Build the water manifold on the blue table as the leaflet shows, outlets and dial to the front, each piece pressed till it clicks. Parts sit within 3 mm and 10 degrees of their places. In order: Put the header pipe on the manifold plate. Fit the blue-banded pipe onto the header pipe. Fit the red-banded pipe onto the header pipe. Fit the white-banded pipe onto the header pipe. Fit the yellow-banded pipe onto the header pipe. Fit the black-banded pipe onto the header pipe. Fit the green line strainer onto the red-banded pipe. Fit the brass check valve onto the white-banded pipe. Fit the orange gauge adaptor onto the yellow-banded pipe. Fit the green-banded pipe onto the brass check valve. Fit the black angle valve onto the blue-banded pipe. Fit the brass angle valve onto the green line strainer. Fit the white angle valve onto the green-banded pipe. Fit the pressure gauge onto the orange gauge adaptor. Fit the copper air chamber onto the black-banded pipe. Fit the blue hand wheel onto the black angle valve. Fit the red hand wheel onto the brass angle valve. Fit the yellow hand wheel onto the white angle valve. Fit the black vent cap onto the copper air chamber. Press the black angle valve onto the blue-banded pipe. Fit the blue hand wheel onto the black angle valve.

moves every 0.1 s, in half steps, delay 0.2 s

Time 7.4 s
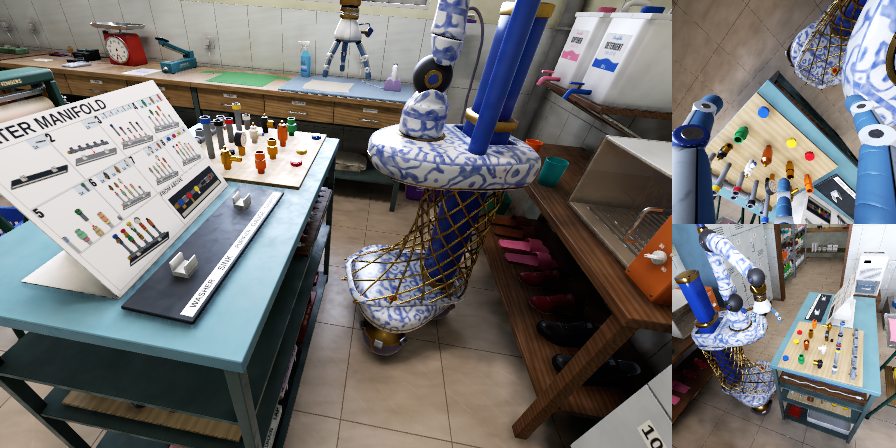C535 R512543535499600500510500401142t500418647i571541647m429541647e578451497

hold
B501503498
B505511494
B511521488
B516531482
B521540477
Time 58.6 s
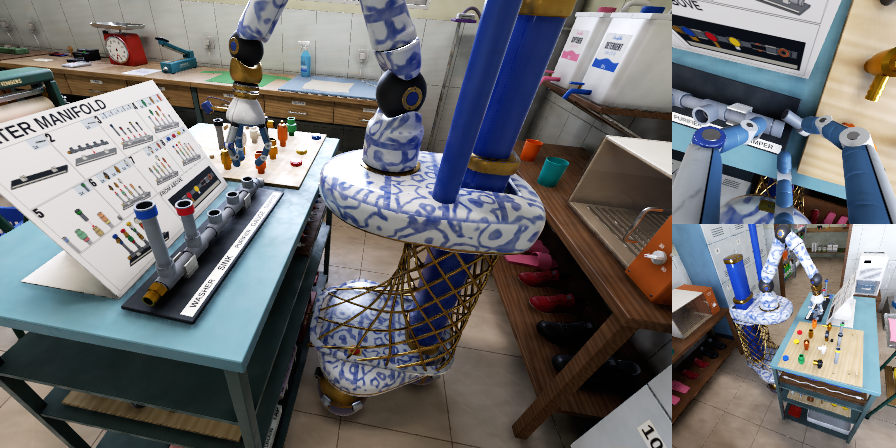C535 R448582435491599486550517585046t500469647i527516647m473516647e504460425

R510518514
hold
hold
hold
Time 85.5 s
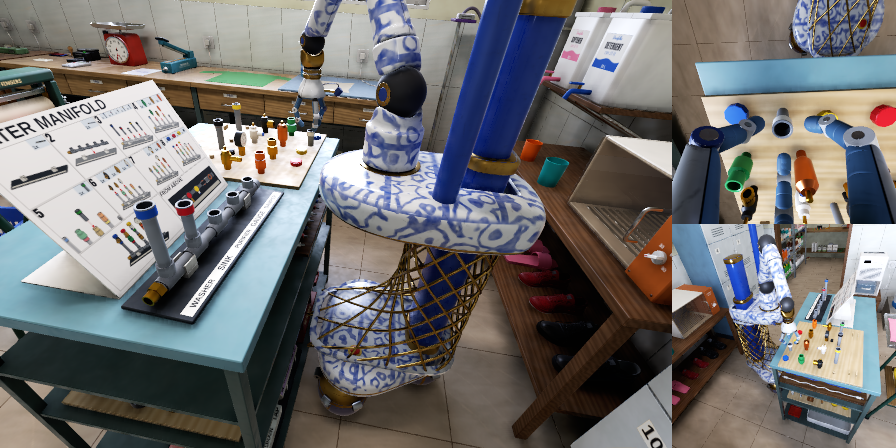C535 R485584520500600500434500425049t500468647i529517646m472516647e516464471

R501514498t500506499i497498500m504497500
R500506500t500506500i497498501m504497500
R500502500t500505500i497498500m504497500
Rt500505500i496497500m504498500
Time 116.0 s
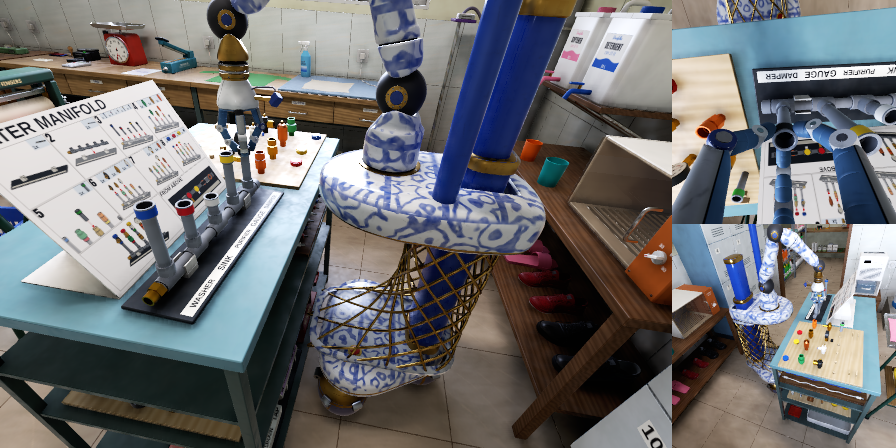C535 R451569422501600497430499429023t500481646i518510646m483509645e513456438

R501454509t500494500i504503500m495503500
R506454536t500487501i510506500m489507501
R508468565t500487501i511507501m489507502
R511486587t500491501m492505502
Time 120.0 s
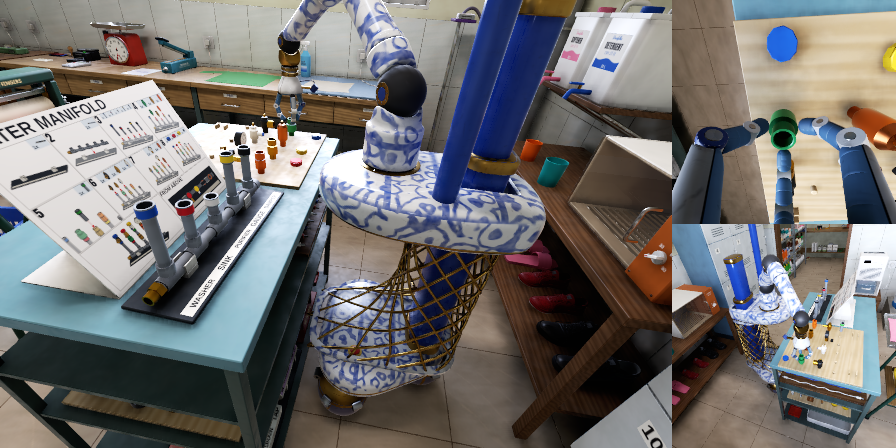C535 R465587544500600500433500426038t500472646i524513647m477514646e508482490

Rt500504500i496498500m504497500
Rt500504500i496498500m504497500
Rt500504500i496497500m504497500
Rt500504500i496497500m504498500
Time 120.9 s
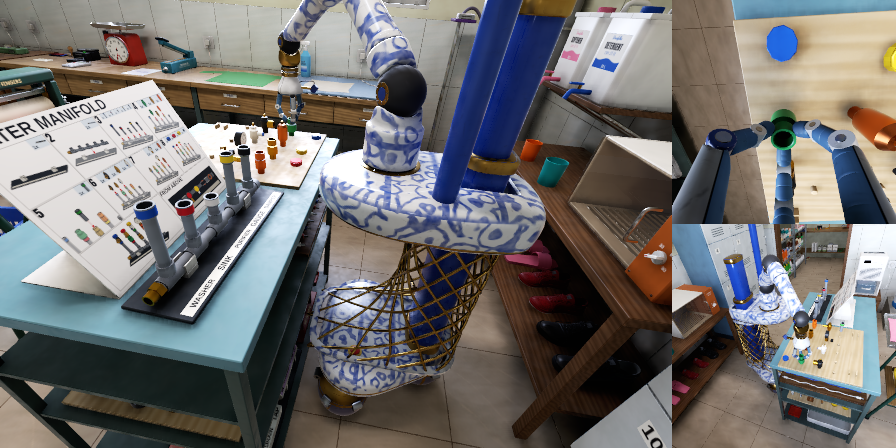C535 R464587544500600500433500426023t500480647i517510647m483510646e508482490

R499448491m524486484
R496428469
R491420448
R489422430
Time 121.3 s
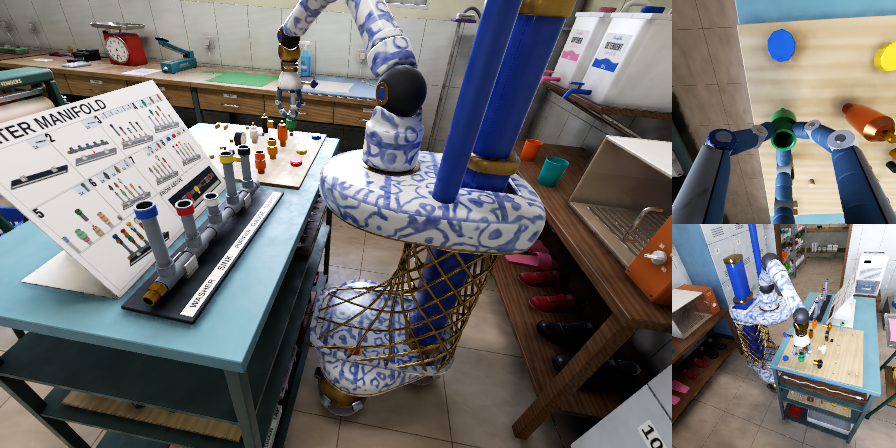C535 R464581543500600500433500426020t500481646i516509646m484508646e510479488

R489430419
R487440412
R487450408498502499500
R487460402
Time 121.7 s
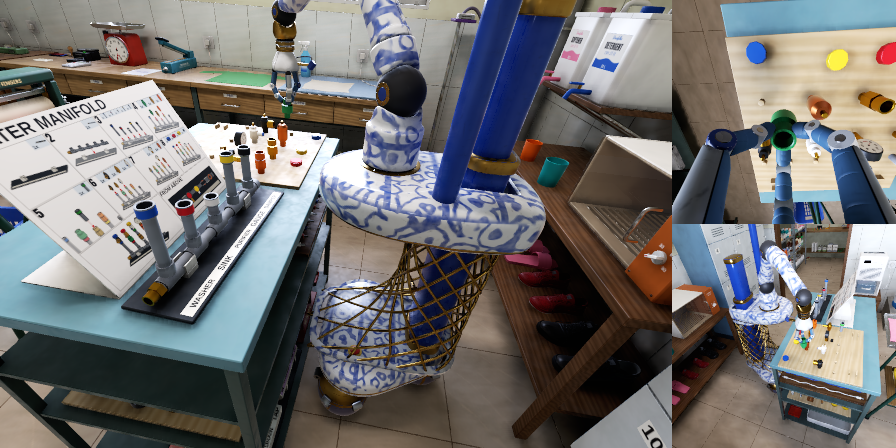C535 R462565529500600501433500426020t500481646i516509646m484508646e513468475

R485468396
R485476396
R485482396
R483482394
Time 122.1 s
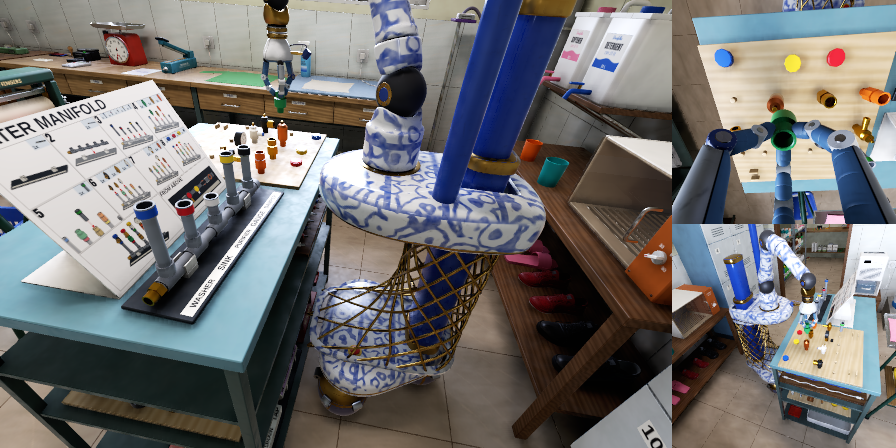C535 R459556508499600501432500426020t500481646i516509646m484508646e517460461

R485484396498502499500
R485484396
R485486396
R485486395
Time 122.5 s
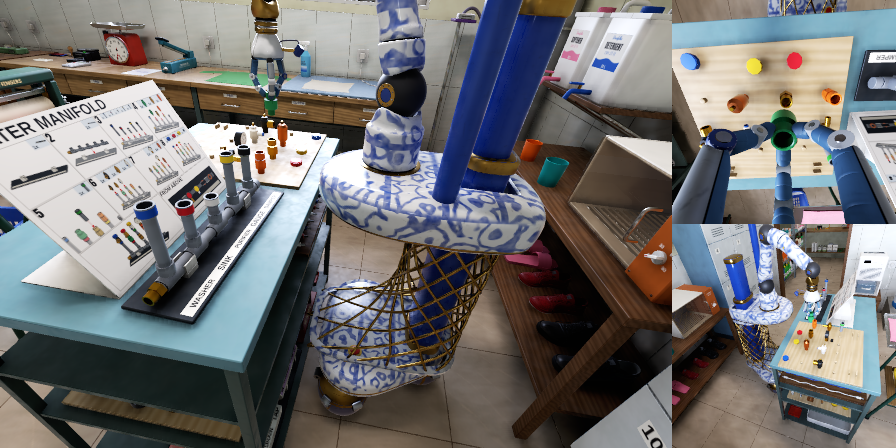C535 R456552485500600500432500427020t500481646i516509646m484508646e521455450

R485484395
R485486396
R485486396500502500500m524488484
R485486396
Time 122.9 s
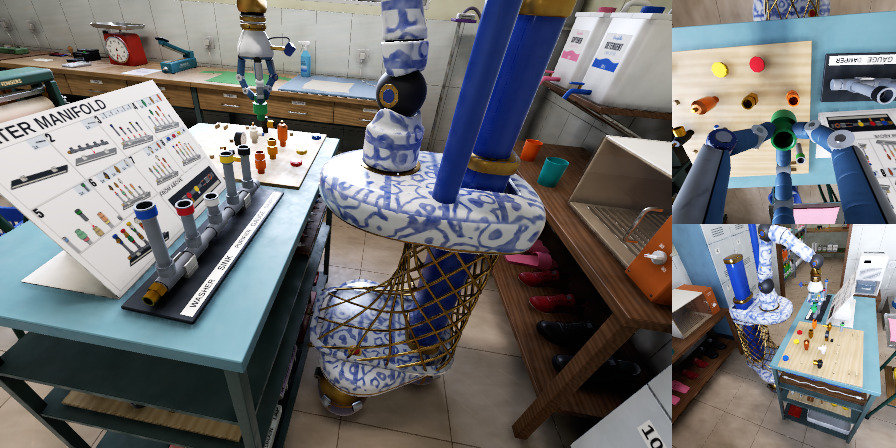C535 R453549462500600500432500427020t500481646i516509646m484508646e524453441

R485486396
R485486396498500499500
R484486398
R484488398
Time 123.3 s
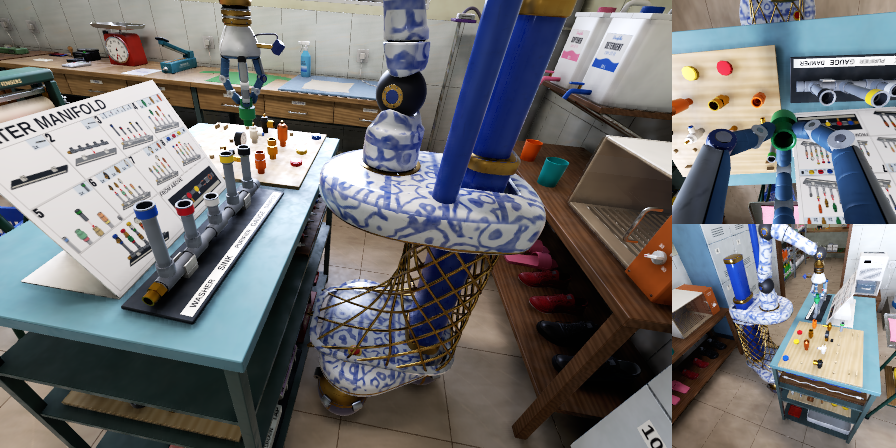C535 R449546439500600501431500428020t500481646i516509646m485509646e525453437

R485490395
R483490394498502499500
R485492396
R485496396
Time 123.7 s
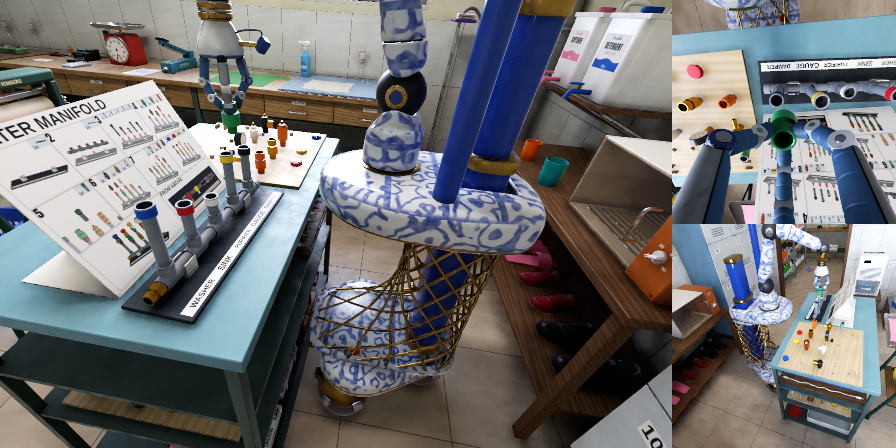C535 R446543417500600500431500428020t500481646i516509646m485509646e520454435

R485498395e448520490
R485502395
R485506396
R485510401
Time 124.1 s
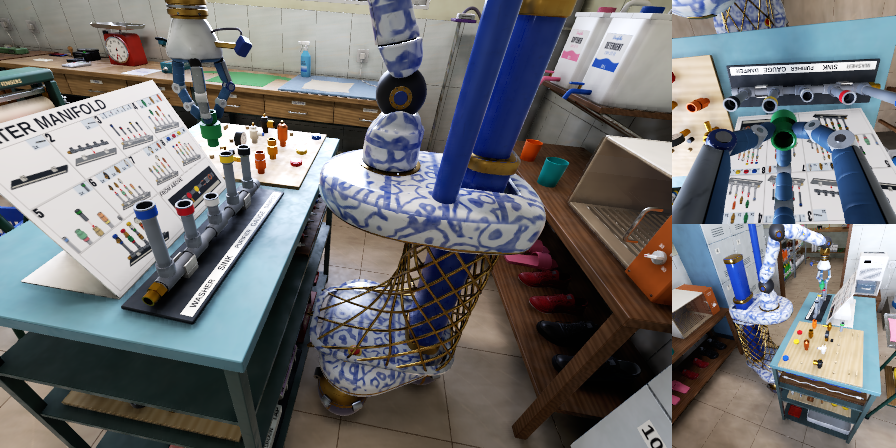C535 R443542393501600500430501428020t500481646i516509646m485509646e510457432

R486516410499502502500
R489522426
R493528444
R496530469
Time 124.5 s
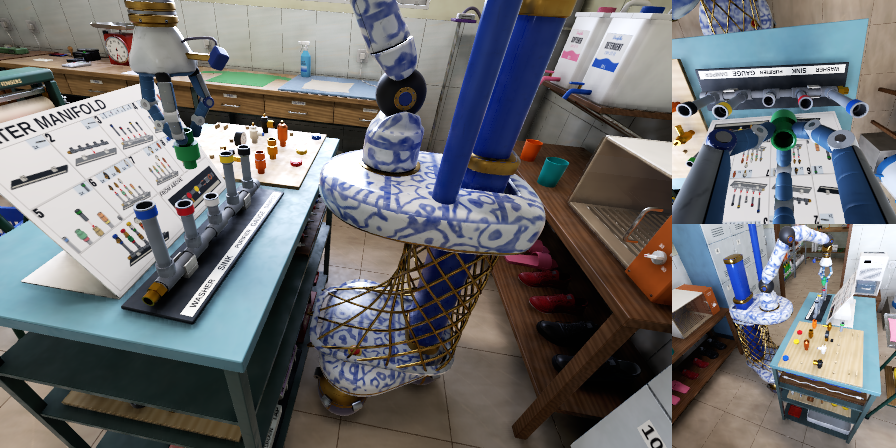C535 R439544372501600500430501429020t500481646i516509646m485509646e498463425

R498526487
R499516497
hold
hold
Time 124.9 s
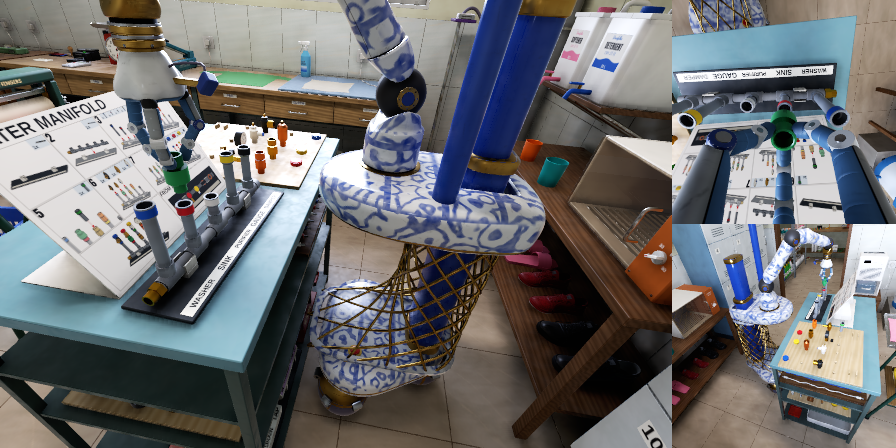C535 R438551363500600500430500429020t500481646i516509646m485509646e492467420

Rt500520489i475485483m523487485
hold
hold
R500508500499498497500
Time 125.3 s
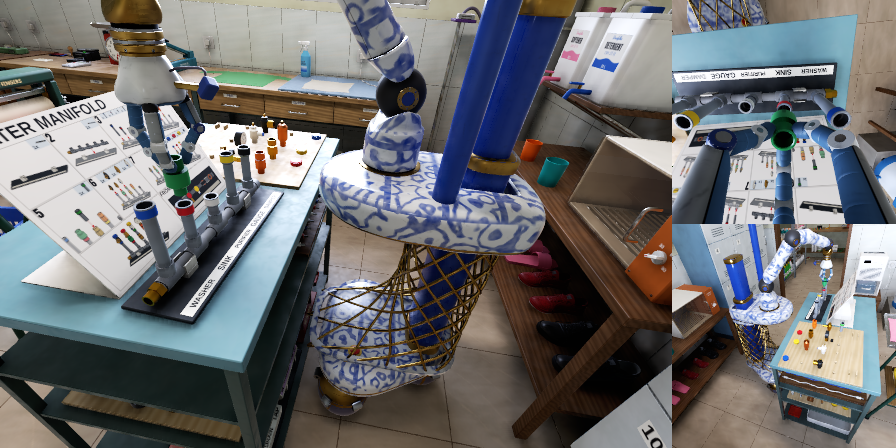C535 R438551363500600500430500429020t500481646i516509646m485509646e492467420

R499518497
R498522499
R500522500501500498500
R500518500
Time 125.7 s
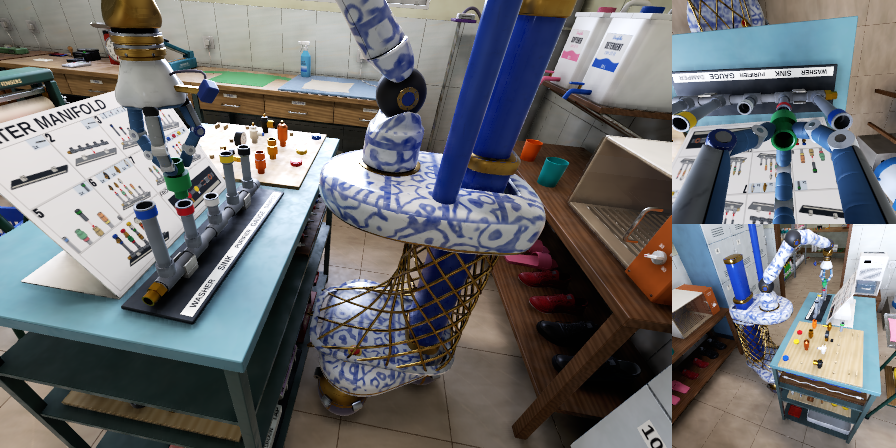C535 R438553363501600499430500428020t500481646i516509646m485509646e491468420

R500516500
hold
R502502501
hold
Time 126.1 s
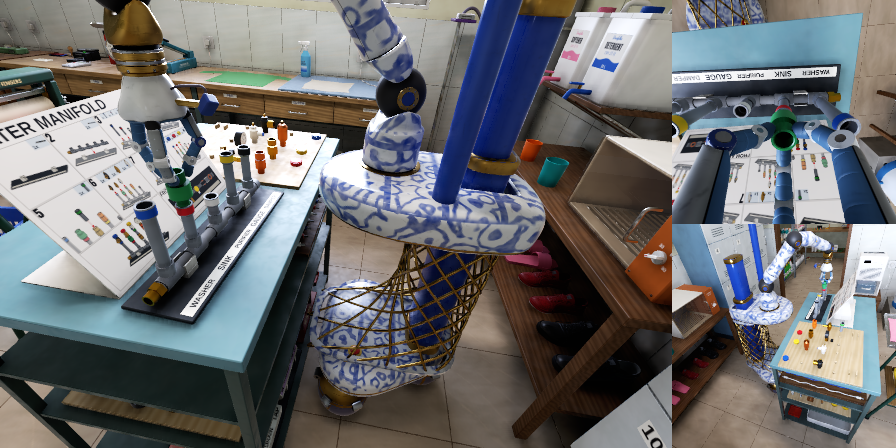C535 R438558363502600500430501428020t500481646i516509646m485509646e490470420

R500500500
R500502500t500522487i472483479m527485482
R500508500t500525485i469482476m529484479
R500516500i469481475m530484478
R500520500
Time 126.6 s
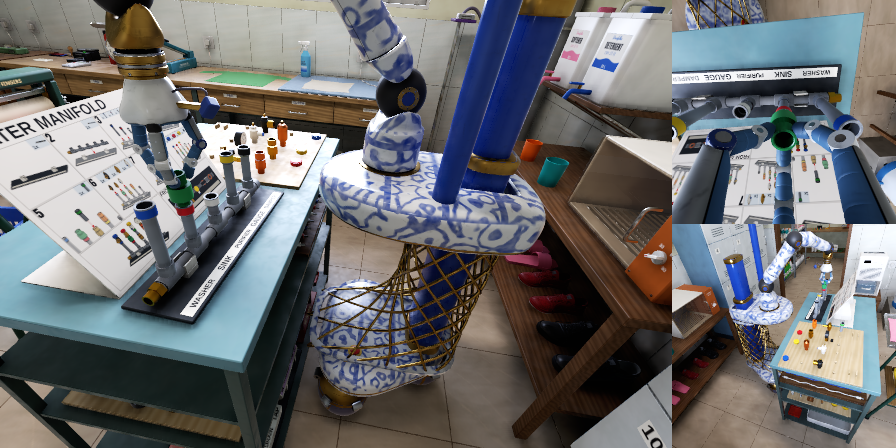C535 R438558363502600500430501428020t500481645i516509646m485509646e489470420

R500518500
R500522500
R500526500t500524486i469482476m530483477
R500526500
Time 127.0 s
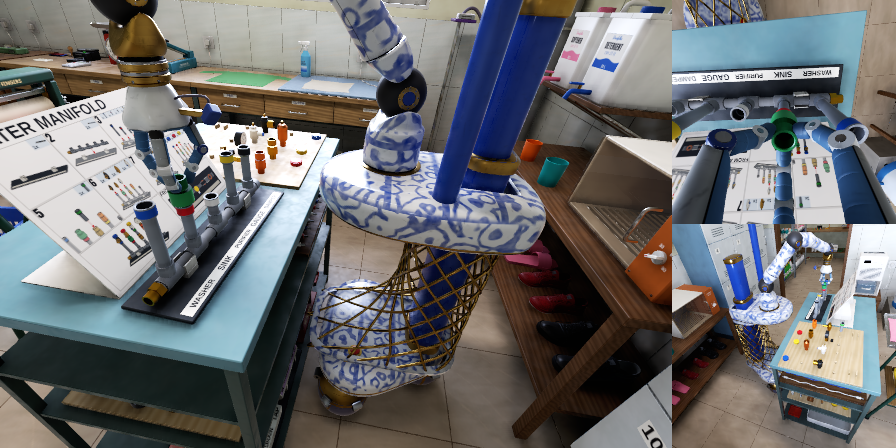C535 R438560363502600499430501429019t500482645i516509645m485508645e489470419

hold
hold
R500514500
R500506500
R500500500
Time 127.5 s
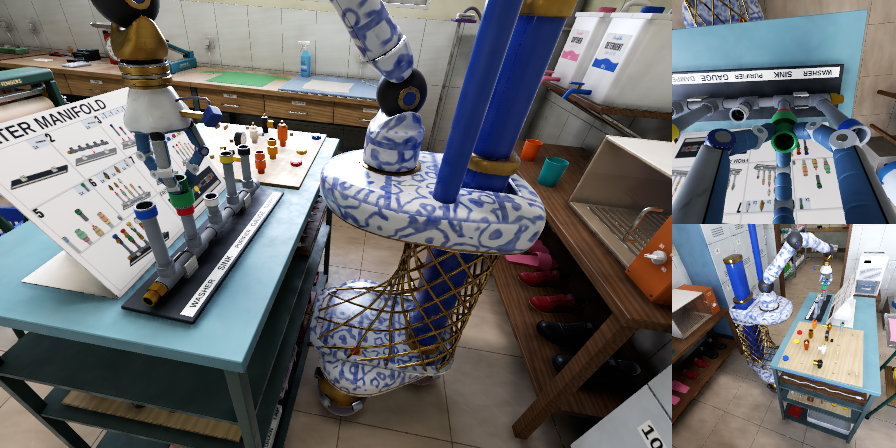C535 R438561363501600499430500428019t500482644i516509644m485508644e489470419

R500496500
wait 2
Rt500519491i475486485m524487485
R500500500t500507497i491495496m509495496
Rt500499500i501500500m499500500
R500494500
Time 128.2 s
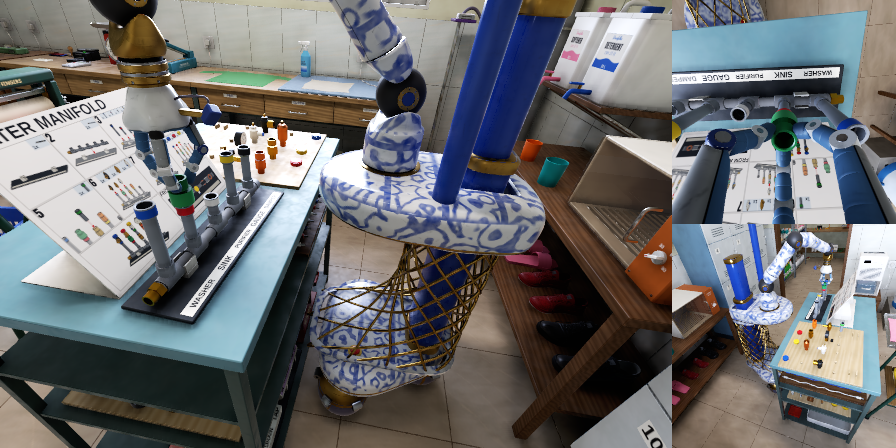C535 R438560363502600500430501428020t500481645i516509645m485508645e489470419

R499472502t500499499i501501499m499501499
R501450509t500499499i501501499m499501499
R507450539t500494500i504503500m494504500
R513462571t500487501i510506501m488507501
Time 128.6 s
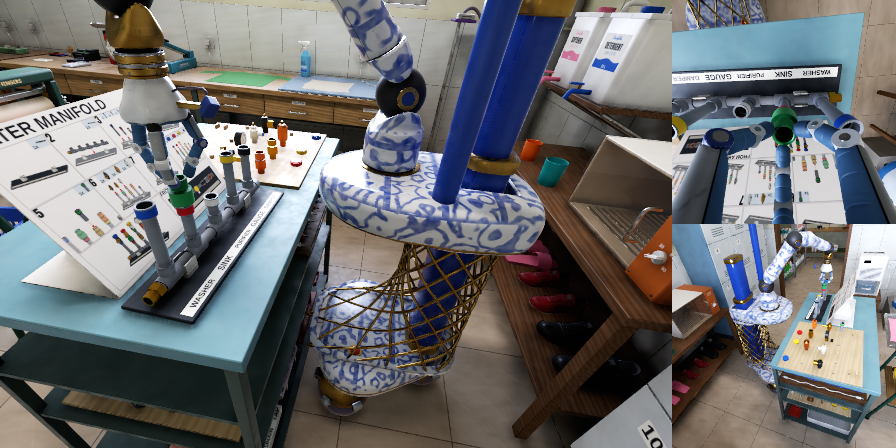C535 R438556364502600499430501428024t500479645i518510645m483509645e490469420

R515482593t500487501i511506501m488508501
R515500604m492506501
R514510607500498500500t500496501i505503501m496503501
R516514608m498501501
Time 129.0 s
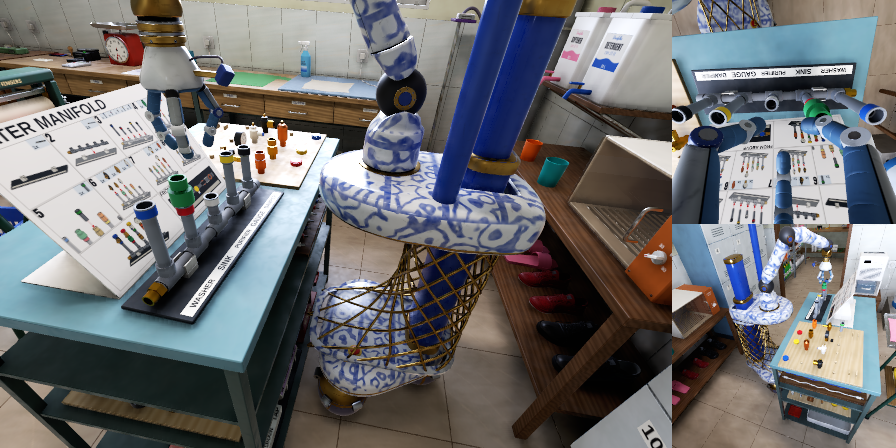C535 R441550380501600499430500428049t500466646i528516646m472516646e499463427

R516516608
R515518605
R515518605502498501500
R517518606
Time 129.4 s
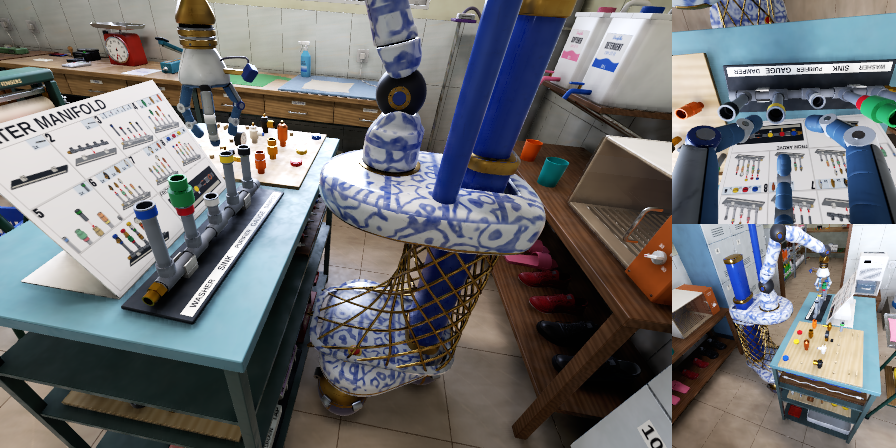C535 R444553403501600499431500428055t500464647i531518647m469518647e509457434

R517520606
R515522605
R513526605
R513530603502498501500e502502530
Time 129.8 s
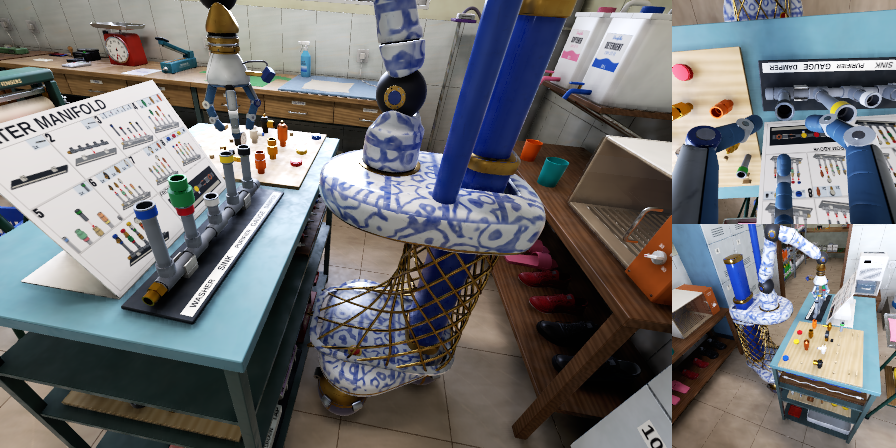C535 R447558426501600499432500427055t500464647i531518647m469518647e516455438

R513534603
R516536602
R515536599
R515536599502498501500
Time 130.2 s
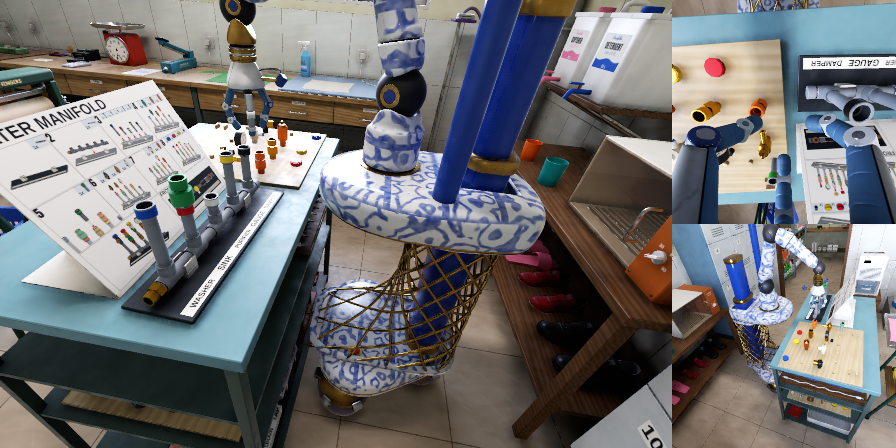C535 R450565449500600499432500426055t500464647i531518647m469518647e517455444

R514536601
R514536597
R511532585
R508526571
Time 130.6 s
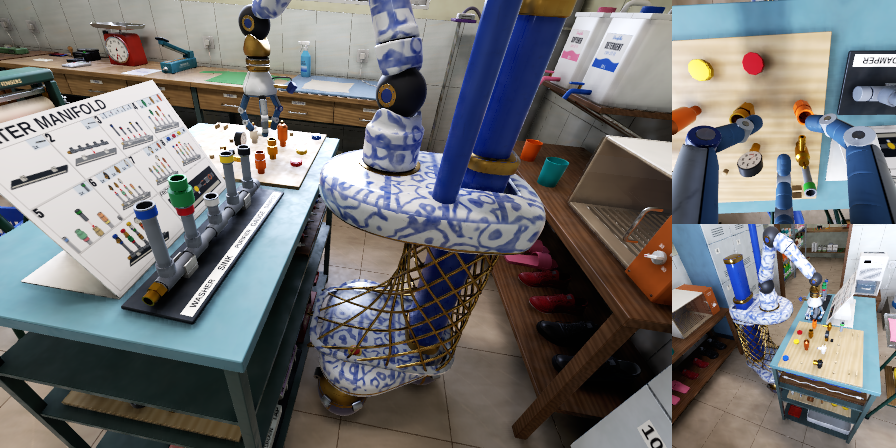C535 R454573471500600499433500426055t500464647i531518647m469518647e514458453

R508520554
R506514541
R503508520
hold
